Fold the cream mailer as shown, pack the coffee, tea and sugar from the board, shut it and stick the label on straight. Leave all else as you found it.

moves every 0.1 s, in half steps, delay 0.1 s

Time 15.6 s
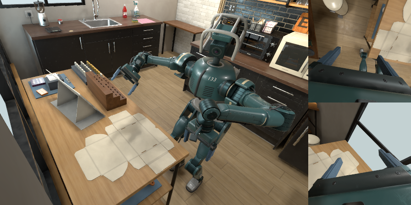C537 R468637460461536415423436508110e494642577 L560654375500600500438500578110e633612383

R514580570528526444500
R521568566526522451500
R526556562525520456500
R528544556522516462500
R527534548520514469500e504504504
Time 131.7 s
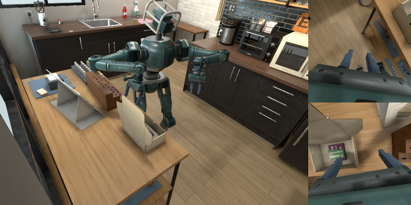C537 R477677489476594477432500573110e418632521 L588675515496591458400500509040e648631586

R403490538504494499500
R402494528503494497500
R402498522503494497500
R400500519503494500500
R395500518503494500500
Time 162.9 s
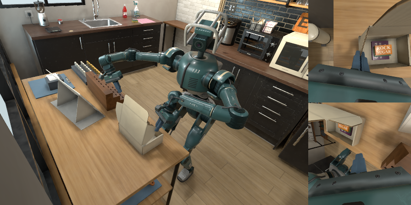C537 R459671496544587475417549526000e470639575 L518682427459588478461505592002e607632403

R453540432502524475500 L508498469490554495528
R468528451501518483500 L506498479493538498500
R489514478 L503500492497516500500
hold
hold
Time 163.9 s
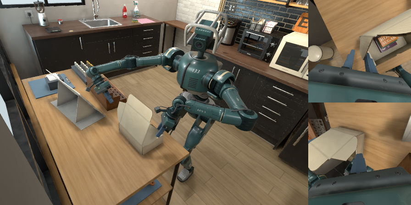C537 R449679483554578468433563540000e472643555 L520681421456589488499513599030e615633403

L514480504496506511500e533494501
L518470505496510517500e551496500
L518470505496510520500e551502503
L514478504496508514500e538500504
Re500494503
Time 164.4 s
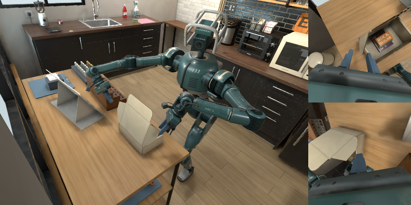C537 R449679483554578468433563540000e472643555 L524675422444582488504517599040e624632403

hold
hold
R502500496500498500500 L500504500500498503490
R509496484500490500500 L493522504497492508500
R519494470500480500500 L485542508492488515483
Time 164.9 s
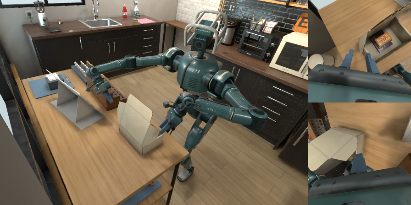C537 R449679482554578468433563539000e472642555 L524675422442581487503518598033e627632403

R523494463500476500500 L481544506492490512500
R526496466500478500500 L482534500495492510479
R527502479500484500500 L487518498
R527504492 L494508500
R518504500
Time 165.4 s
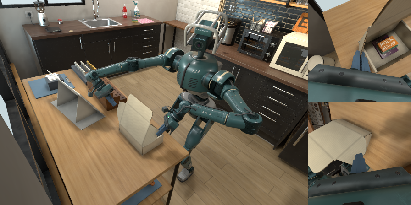C537 R456678474559578478427563526000e476640540 L520684423437575480495522597003e623637403

L499504499
R501500499
L496504498500500497500
R501502501 L495500497505498493500
R503504503 L492496497511494488500
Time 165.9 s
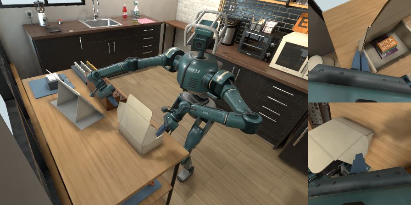C537 R458679475559578478427563526000e475641543 L520684423437575480495521598002e623637403

R501502501501504499500 L489494496514488485500
R500500500500506500500 L489494499513484488500
R504500502500506500500 L490496501513480488500
R510502505500508500500 L490496504512476489500
R514502504499508499500 L490496506510474491500
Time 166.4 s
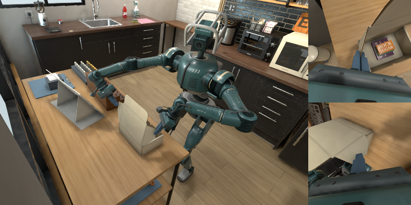C537 R459679475558578476428563530000e474642546 L517682422447583483483509598002e616635402

R518502503499508499500 L491496508509474492500
R524502500499508496500 L492498509507474493500
R527502500498508494500 L494498511504472496500e464488505
R528502499498510494500e494506532 L492498512503472497500e463488506
R529500496498510494500 L491500511503472497500e463494506
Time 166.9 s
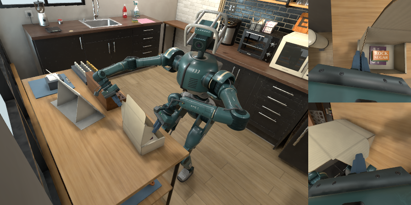C537 R465679476558576470433565534000e472645555 L514681425454586477458502591002e607633403

R529500490496510496500 L492502512503472497500e461494508
R528502489496510496500 L492502512501472499500
R526502490498508494500 L492500512499472499500
R523502490498508494500 L492502512497472500500
R522504489497508497500 L495504512496474501500
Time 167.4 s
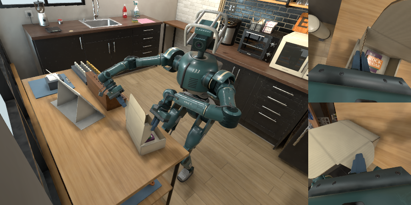C537 R472680474559572463439569539000e471647562 L512681428460586468435498576002e598632405

R520504490497506497500 L496506511494478502500
R514504495 L499506508496488501500
hold
hold
hold
L511504488492532491500
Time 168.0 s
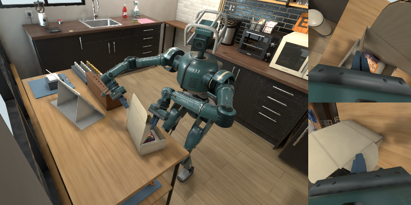C537 R475680472558571460442571540000e471649564 L511681430461584462426495567002e593633406

L520506474488564489500
L523506466486578491500e585498484
R497500500 L518504466486576491500e579496489
R474494510498494507500 L511502464485574489500e560498495
R450486523495486518540 L506502465485570492500e548502497
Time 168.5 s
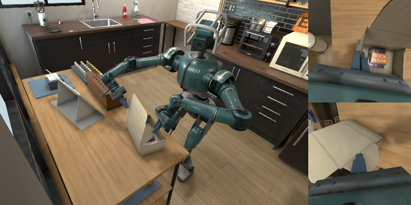C537 R475680472559571460442571540000e471649564 L515681424448583480469504595002e611633403

R448476535489474536500 L503500476489544496500e524498500
R462470542484464549500
R477468547481458557500
R490468549481454563500
R503472543479452564500e502472565
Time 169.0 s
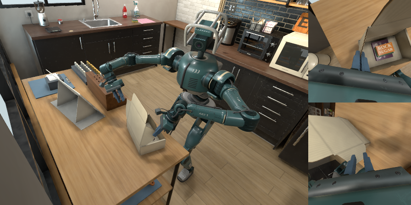C537 R465674481540584464413547513026e470643570 L516681419445583493502510599002e618633402

R515478532481454563500
R533486519481454563500
R545494506482458556500
R533498501488472535500
hold
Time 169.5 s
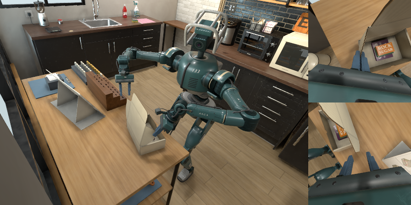C537 R471669489504590458406489468040e471638585 L516681419445583493502510599002e618633402

R500500500
hold
R500504497500500500490
R502524490
R503546482500500503483
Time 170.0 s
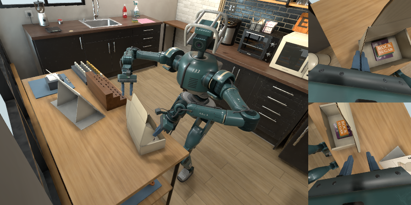C537 R472669489501590456408483464037e471639586 L516681419445583493502510599002e618633402

R501550480
R501540483499500501479
R499524490
R499510496
hold
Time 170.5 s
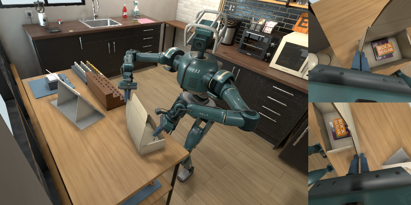C537 R473679484500589455409482464003e471643583 L516681419445583493502510599002e618633402

R500504500
hold
R500506497499504499500 L499500499497498497500
R499506496499516493500 L497498500499490493500
R498506494499530487500 L494496505504482489500
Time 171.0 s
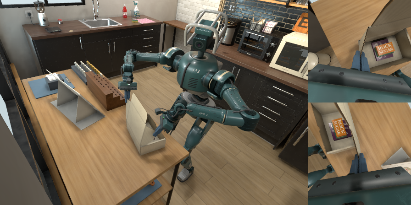C537 R473679484499589455408482467002e471643583 L516681419446584492501510599002e618633402

R499506490501542486500e498494491 L493494507505476488500
R501506489501548486500 L492494509504472489500
R502506487499548490500 L495496512502470490500
R504506486499552493500 L496498514502468493500
R505504482499552493500 L495498515500468494500
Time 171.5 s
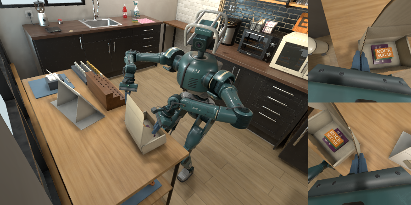C537 R473680482491589455400493506002e471643581 L514680422456589486476504597002e609630403

R504502478500552494500 L495498515500468494500
R504502478499552496500 L495498515499468496500
R507504478499552499500 L495500515499468499500
R508504479497550500500e500494449 L496502517497470500500
R508506479496550501500e502494451 L496504517496472501500
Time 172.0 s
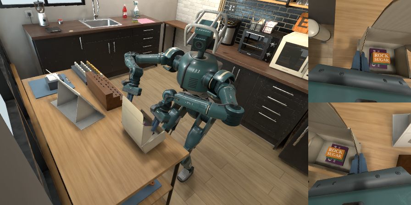C537 R475680476475589461415498552002e470643571 L513679426464590475447502585002e600629405

R508506479496548501500 L496504514497474503500
R511506479496548501500 L498506513496476504500
R514510485491542505500 L501508513493482507500
R516514494488532511500 L505510512488488511500
R518520505483520517500 L515518514482494516500
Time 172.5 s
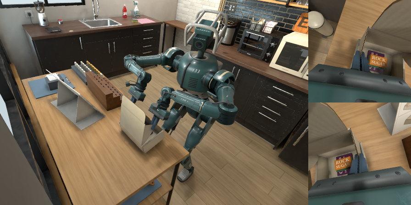C537 R478681472457585469443502582002e471643558 L513681430464586464430500572002e594629407

R519528512480510526500 L519526515479496521500e497510500
R519532518479502527500 L520530514476498524500
R517536519478498530500 L519532512474500525500
R514536519481496530500e504530507 L518534511474500525500
R512534516484496527500e503524503 L516532509475500523500
